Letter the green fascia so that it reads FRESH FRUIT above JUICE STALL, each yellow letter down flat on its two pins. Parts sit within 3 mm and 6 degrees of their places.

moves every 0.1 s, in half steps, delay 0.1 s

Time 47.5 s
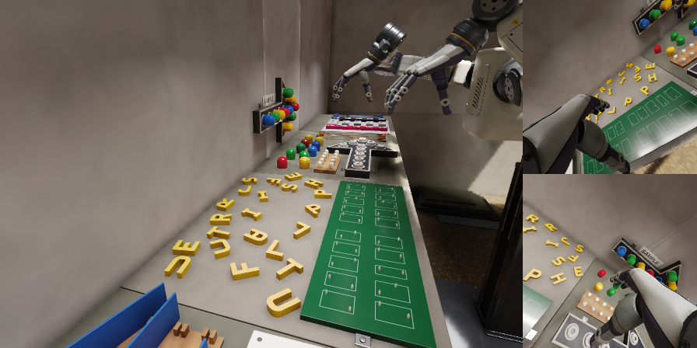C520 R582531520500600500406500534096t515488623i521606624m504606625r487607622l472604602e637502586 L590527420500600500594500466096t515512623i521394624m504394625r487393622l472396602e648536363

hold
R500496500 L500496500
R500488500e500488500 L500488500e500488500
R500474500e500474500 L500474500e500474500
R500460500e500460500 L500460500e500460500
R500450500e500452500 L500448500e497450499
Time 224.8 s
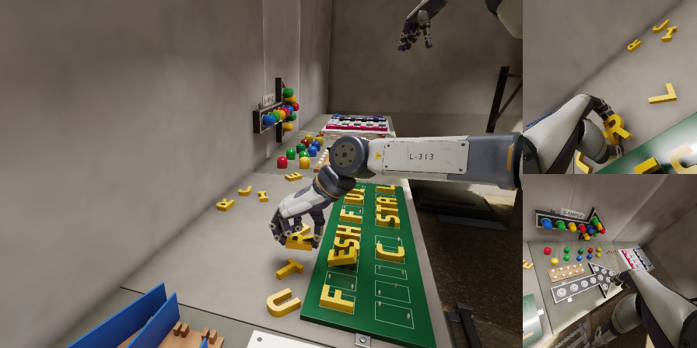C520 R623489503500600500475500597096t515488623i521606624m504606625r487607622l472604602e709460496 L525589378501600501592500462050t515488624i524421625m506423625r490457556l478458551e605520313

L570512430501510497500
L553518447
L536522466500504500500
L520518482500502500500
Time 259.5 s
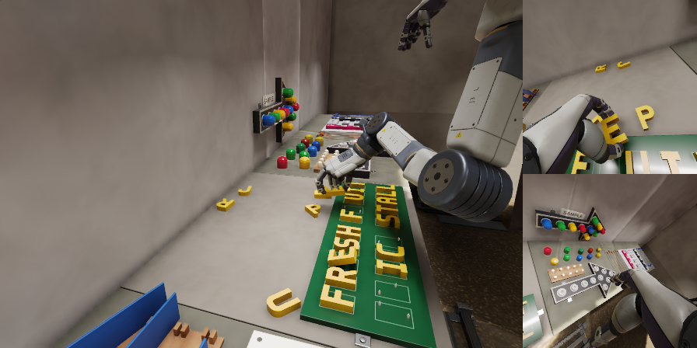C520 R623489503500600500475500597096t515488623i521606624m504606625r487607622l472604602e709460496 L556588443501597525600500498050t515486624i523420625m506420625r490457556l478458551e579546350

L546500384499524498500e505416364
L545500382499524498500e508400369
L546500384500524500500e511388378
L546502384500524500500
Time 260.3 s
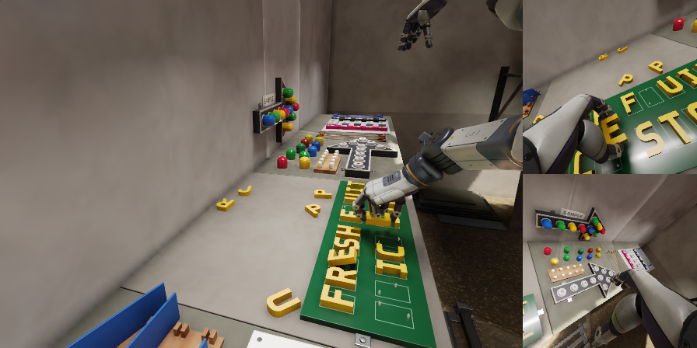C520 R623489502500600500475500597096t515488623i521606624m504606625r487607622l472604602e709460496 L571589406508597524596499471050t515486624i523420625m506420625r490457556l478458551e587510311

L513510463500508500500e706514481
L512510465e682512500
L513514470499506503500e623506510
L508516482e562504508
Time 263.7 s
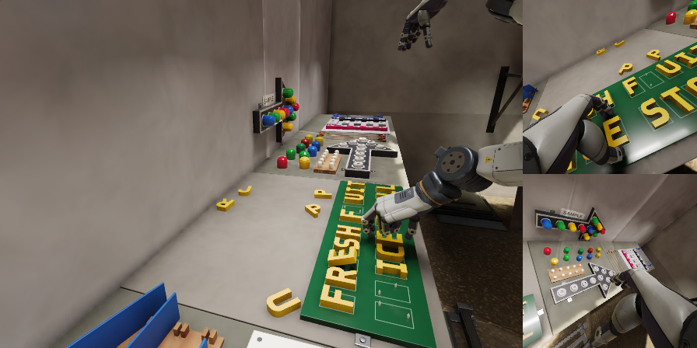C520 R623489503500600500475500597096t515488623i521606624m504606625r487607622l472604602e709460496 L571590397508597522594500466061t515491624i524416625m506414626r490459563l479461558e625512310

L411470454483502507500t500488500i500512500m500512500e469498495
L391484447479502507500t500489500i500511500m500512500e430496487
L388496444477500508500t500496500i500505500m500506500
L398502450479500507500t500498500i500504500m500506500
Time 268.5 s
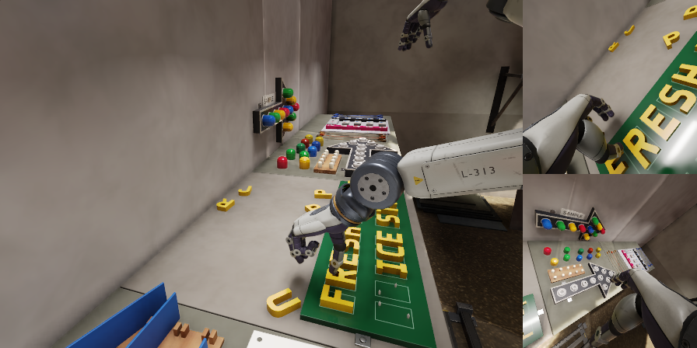C520 R623489503500600500475500597096t515488623i521606624m504606625r487607622l472604602e709460496 L522590364500600499573499432050t515486624i523421625m506421625r490460566l479461559e600509307

L436506452501540502500e458536524
L448510461501534502500e467546531
L464514472501524502500e475542528
L477516483500514500500e482534524
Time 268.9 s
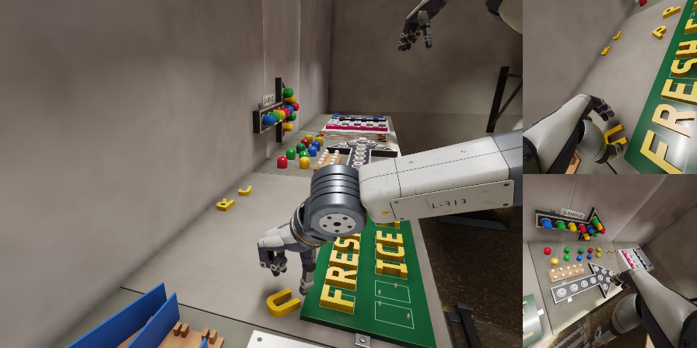C520 R623489503500600500475500597096t515488623i521606624m504606625r487607622l472604602e709460496 L510592356500600500554500416050t515486624i523421625m506421625r490460566l479461559e593516312

L490512494500506500500
hold
L500502500
hold
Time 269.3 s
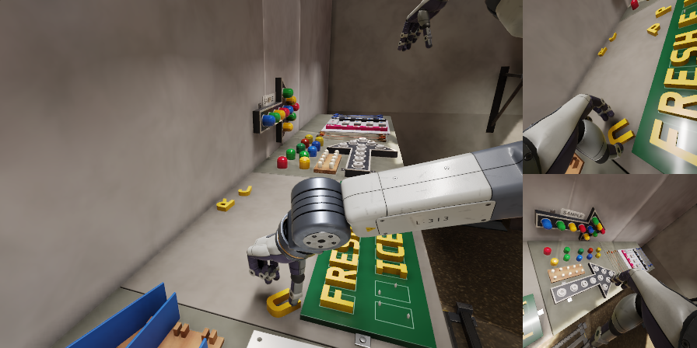C520 R623489503500600500475500597096t515488623i521606624m504606625r487607622l472604602e709460496 L507593354500600500551500414050t515486624i523421625m506421625r490460566l479461559e592519314

hold
L502516499500502500500e504518511
L503530498e507534521
L503538498e505536525
L500532500t500493500i500505500m500506500e501524518
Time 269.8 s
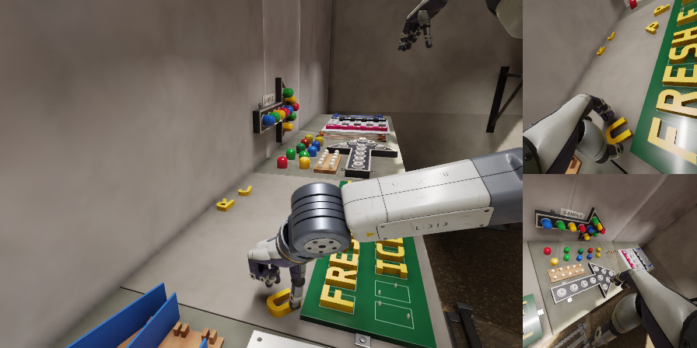C520 R623489503500600500475500597096t515488623i521606624m504606625r487607622l472604602e709460496 L508598354500600500550500413050t515486624i523421625m506421625r490460566l479461559e593524317

L500522500497500499500t500488500i500511500m500512500e497514511
L500514500i500511500e499508505
Lt500496499i500501500m500501499r500500499e499502503
L502504499500500500500t501491498i500500499m500501498r500500497l500500498
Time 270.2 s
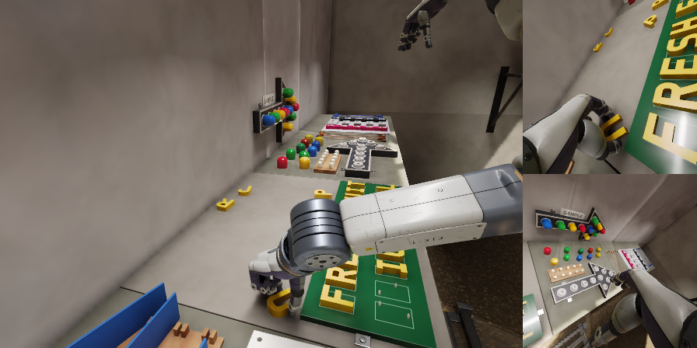C520 R623489503500600500475500597096t515488623i521606624m504606625r487607622l472604602e709460496 L508601354500600499550500413036t515479625i524429625m506429626r490460566l479461559e592525319

Lt501484496i499503499m500504498l501500497
Lt501486497i499505499r500500497
L498502501t501486497i499507499m500507498r500500497l501499497
Lr500500497e506516510
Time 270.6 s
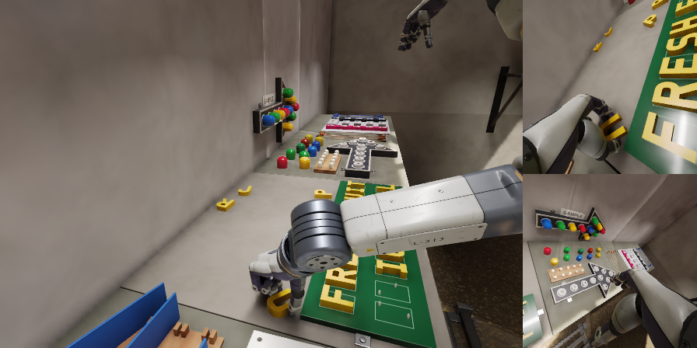C520 R623489503500600500475500597096t515488623i521606624m504606625r487607622l472604602e709460496 L508601354500600499550500413035t515477624i523427625m507427625r490460563l479461557e592525319

Lr500500497l500500498e515544531
Lr500500497l500500498e524566553
Le521572569
Lm499507499r500499497l500499498e515570574
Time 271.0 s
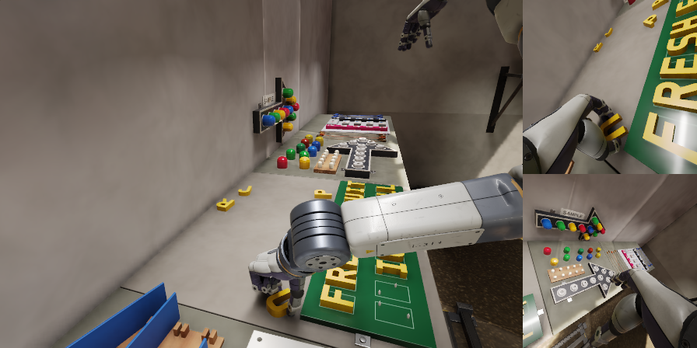C520 R623489503500600500475500597096t515488623i521606624m504606625r487607622l472604602e709460496 L508601354500600500550500413035t515477624i523427625m507427624r490460559l479460553e596536327

Le506564579
Le499560583
Lr500499499l500499499e492552587
Le484546590
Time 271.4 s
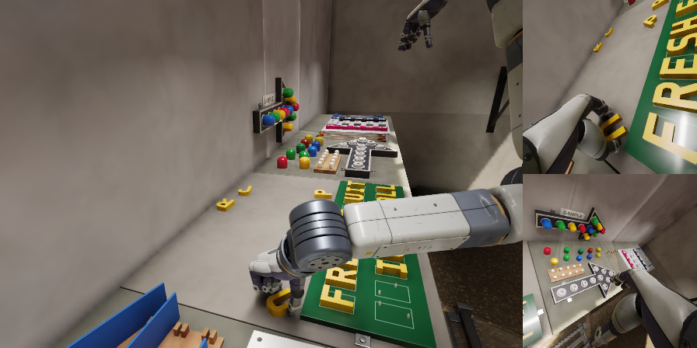C520 R623489503500600500475500597096t515488623i521606624m504606625r487607622l472604602e709460496 L508601354500600500550500413035t515477624i523427625m506428625r490459557l479459552e596547343

Le478540591
Li500507499r499499499l500499499e470532593
Le465524592
Le458516591
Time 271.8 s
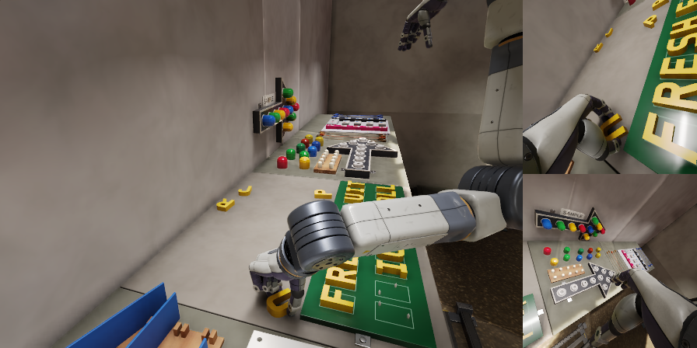C520 R623489503500600500475500597096t515488623i521606624m504606625r487607622l472604602e709460496 L508601354500600500550500413035t515477624i523427625m506428625r490458556l478458551e592553360

Le455510586
L499494498e465504559
L500482500e485500522
L502462499498496501500
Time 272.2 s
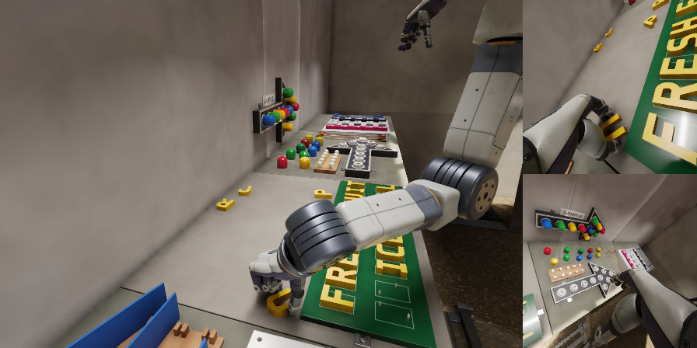C520 R623490503500600500475500597096t515488623i521606624m504606625r487607622l472604602e709460496 L508600354500600500550500413035t515477624i524427625m506427625r490458556l478458551e586555372

L509446500500488500500
L524446502500468500500
L540458505500446500500e541516568
L552478507500432500500e549516598
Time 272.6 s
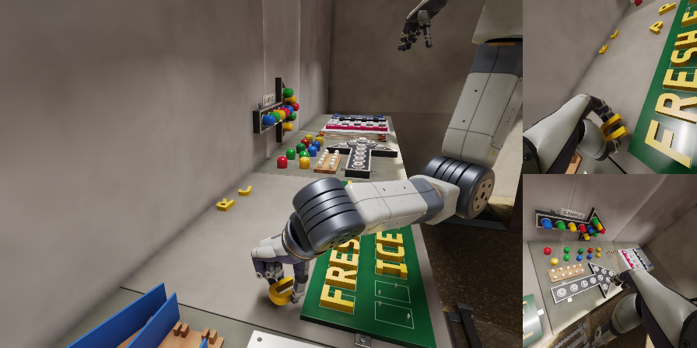C520 R623489502500600500475500597096t515488623i521606624m504606625r487607622l472604602e709460496 L511592354500600500561500421035t515477624i524427625m506427625r490458556l478458551e591557378

L558490508502428499500e552510606
L560498507501426497500e554504607
L557500507499426498500e550494607
L554500506500426500500e526478626
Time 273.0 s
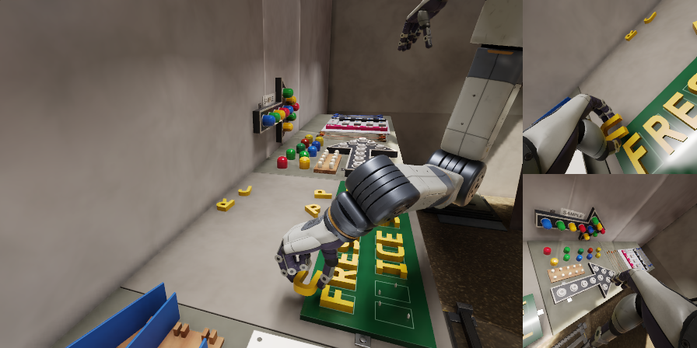C520 R623489503500600500475500597096t515488623i521606624m504606625r487607622l472604602e709460496 L523589356500600500593500464035t515477624i524427625m506427625r490458556l478458551e601558398

L556498505500426500500e491456650
L557498507500426500500e459432662
L558502508501426497500e458422648
L558502508501426497500e471422623
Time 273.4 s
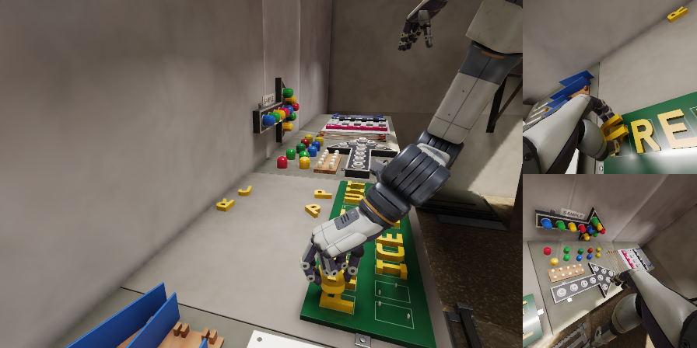C520 R623489503500600500475500597096t515488623i521606624m504606625r487607622l472604602e709460496 L533589356499600501600501506035t515477624i524427625m506427625r490458556l478458551e597547426

L557500507499426498500e461412610
L557500507499426498500e448400603
L557500507499426498500e446396586
L555502508500424500500e447398569
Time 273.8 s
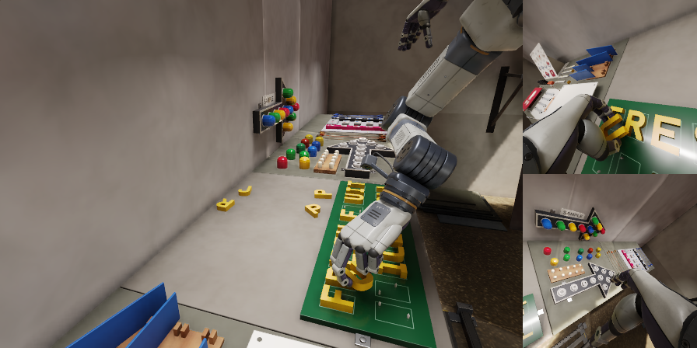C520 R623489503500600500475500597096t515488623i521606624m504606625r487607622l472604602e709460496 L544589358500600502585499552035t515477624i524427625m506427625r490458556l478458551e590530446

L555504508500424500500e459410553
L551510505500432500500e487440537
L543514503499442498500e514470524
L532518503499458498500e526492513
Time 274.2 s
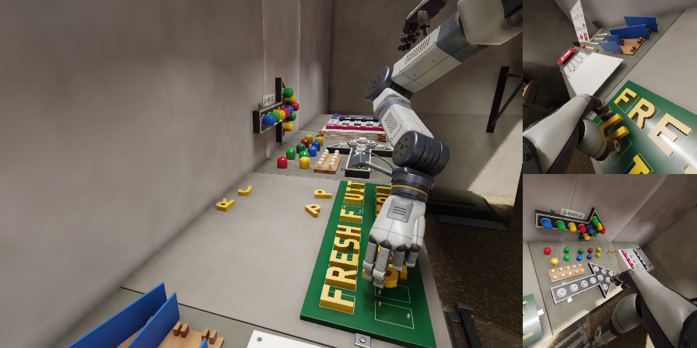C520 R623489503500600500475500597096t515488623i521606624m504606625r487607622l472604602e709460496 L555591359499600502548499588035t515477624i524427625m506427625r490458556l478458551e587517454

L518520503500472500500e524502505
L508516502500486500500e514506501
L503510501500494500500
L499502498
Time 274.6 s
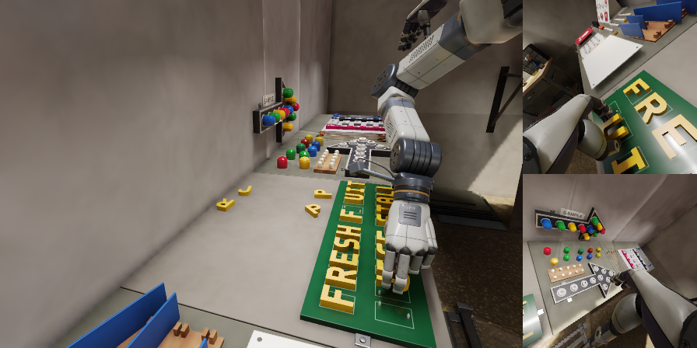C520 R623490503500600500475500597096t515488623i521606624m504606625r487607622l472604602e709460496 L558594359499600501536499593035t515477624i524427625m506427625r490458556l478458551e591518455

hold
hold
L502504499
L503508498499500498500
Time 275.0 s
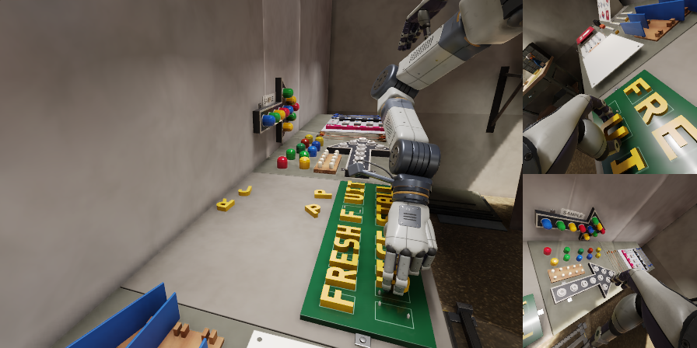C520 R623489503500600500475500597096t515488623i521606624m504606625r487607622l472604602e709460496 L558594359499600501536499593035t515477624i524427625m506427625r490458556l478458551e590518455

L503512498e511512496
L500512500
L500512500
L500510500
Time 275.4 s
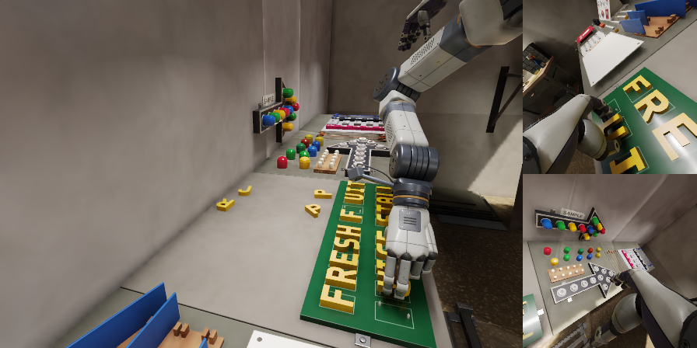C520 R623489503500600500475500597096t515488623i521606624m504606625r487607622l472604602e709460496 L558596359499600501536500593035t515477624i524427625m506427625r490458556l478458551e592520454

L500512500
L500512500e513510495
L500514500
L500514500
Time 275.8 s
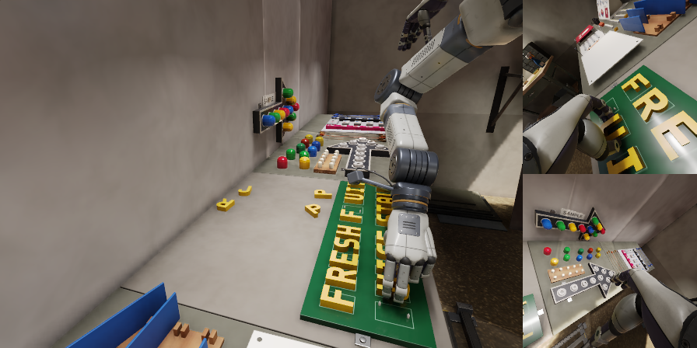C520 R623489503500600500475500597096t515488623i521606624m504606625r487607622l472604602e709460496 L558598359499600501536500593035t515477624i524428625m506428625r490458556l478458551e594521453

hold
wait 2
L500508500t501489498i499505499m500505499r500499500
L500504500t500496500i500502500m500502500
Lt500501500i500499500m500499500r500501500
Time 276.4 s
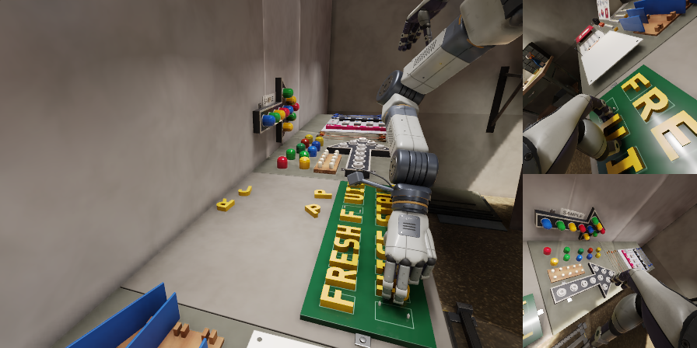C520 R623490503500600500475500597096t515488623i521606624m504606625r487607622l472604602e709460496 L558598359499600501536500593036t515479624i524427625m506428625r490458556l478458551e594521453

L500502500t500503500i500497500m500497500r500501500
Lt500504500i500496500m500496500
L501498502i500496500m500496500
L501488502e493492504
L498476504t500505500i500494500m500494500r500500501l500501501e486482508
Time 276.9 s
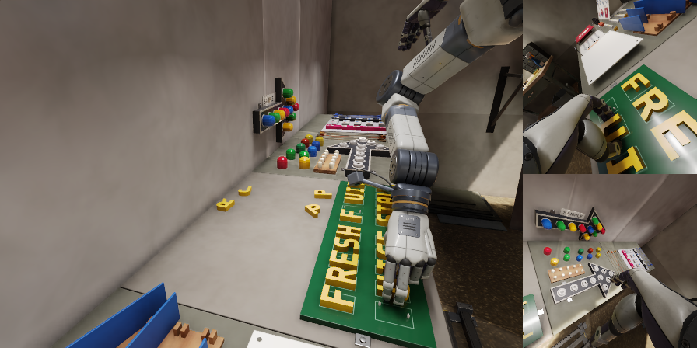C520 R623489503500600500475500597096t515488623i521606624m504606625r487607622l472604602e709460496 L559597359499600501536499593044t515482624i524423625m506423625r490458556l478458551e594521453

L488462511501502502500t500511500i500490500m500489500r500501504l501503503e481468515
L475454526l501503504e481452523
L454460552502504503500i500494500r500501507l501501505e476432530
L433474573503504505500t500503500l500500503
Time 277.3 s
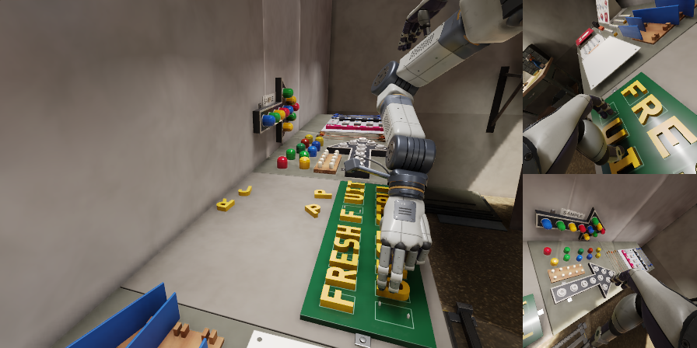C520 R623489503500600500475500597096t515488623i521606624m504606625r487607622l472604602e709460496 L553589366498600502538499593064t514493624i524413625m506413625r490460562l479461556e590512457

L421488587502504508500r500500504l500500502
L417498589501504506500r500500502l500500502
L417502589501504506500r500500502
L419502588504504507500
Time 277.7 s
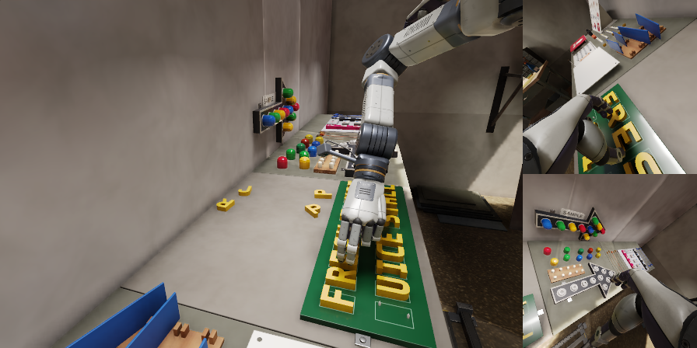C520 R623489503500600500475500597096t515488623i521606624m504606625r487607622l472604602e709460496 L539589380494600503540500592066t514494624i524413625m506413625r490460565l478461558e583495462

L418502591504506507500l501500501
L420502590504506507500
L418502591502506508500l500500501
L419502588502504508500
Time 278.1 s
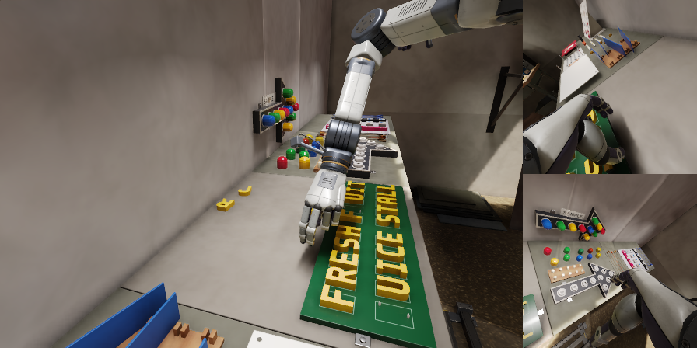C520 R623489503500600500475500597096t515488623i521606624m504606625r487607622l472604602e709460496 L523589398490599505543499590066t514494624i524413625m506413625r490460566l479461559e574481461

L423502583503504505500
L430500575503504505500e460466479
L433500575503504505500e480490489
L429502582503504505500e494504497
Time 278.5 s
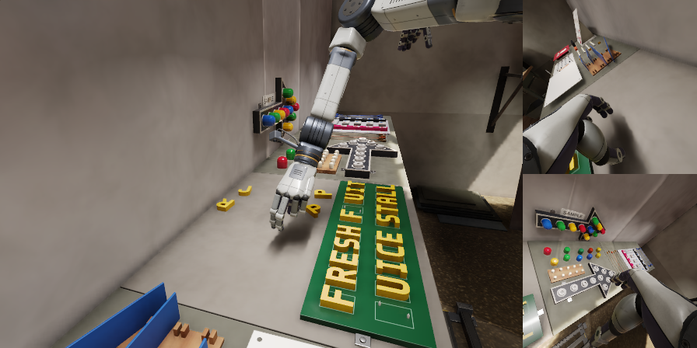C520 R623489502500600500475500597096t515488623i521606624m504606625r487607622l472604602e709460496 L508589415486599507545500589066t514494624i524413625m506413625r490460566l478460559e566474457

Re500498500 L423502588504504507500e490510494
Re500498500 L420504590504506507500e489518493
L419502588504506507500e485526490
L417502589504506507500e488536491
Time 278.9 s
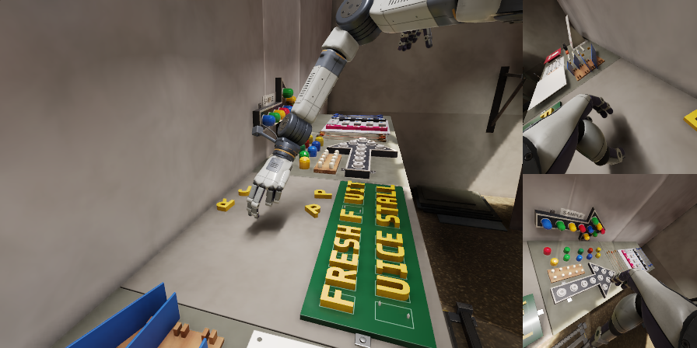C520 R623490503500600500475500597096t515488623i521606624m504606625r487607622l472604602e709460496 L492589433482598510548500588066t514494624i524413625m506413625r490460566l478460559e563476455

L418502586504506507500e490546490
L419504588504506507500e491564489
L424508585504504507500e493572483
L433510575503504505500e489576476
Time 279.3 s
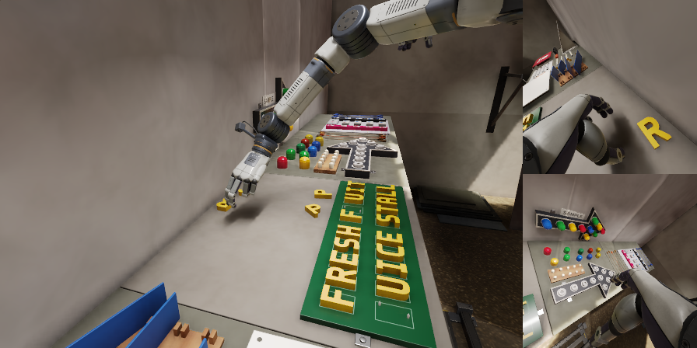C520 R623489503500600500475500597096t515488623i521606624m504606625r487607622l472604602e709460496 L479590447479597513551500586066t514494624i524413625m506413625r490460566l478460559e561487453

L446514559503504505500e489570472
L465516539e490558474
L482514522
hold
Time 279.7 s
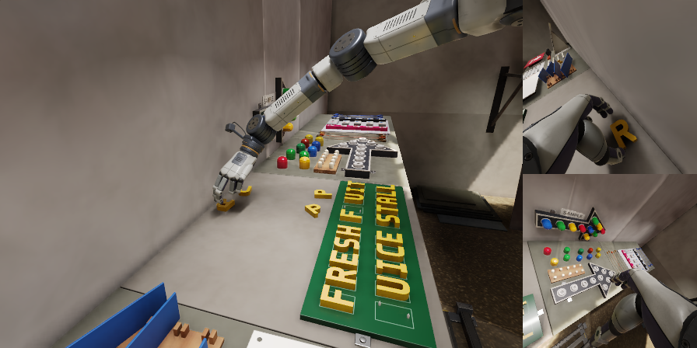C520 R623489503500600500475500597096t515488623i521606624m504606625r487607622l472604602e709460496 L471593456478596514552500585066t514494624i524413625m506413625r490460566l478460559e559499448

L498502504
hold
hold
L499514498
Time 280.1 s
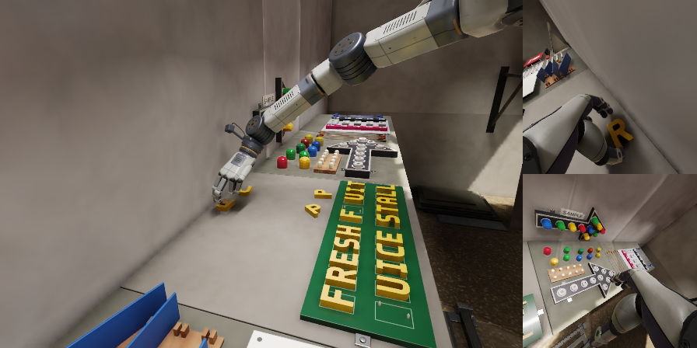C520 R623489503500600500475500597096t515488623i521606624m504606625r487607622l472604602e709460496 L471593457477596514552500585066t514494624i524413625m506413625r490460566l478460559e559499447

L499528498e504536486
L499536498e501548478
L501532502500502500500t501493500i500507500m500506500
L499522503t501488500i500512500m500512500
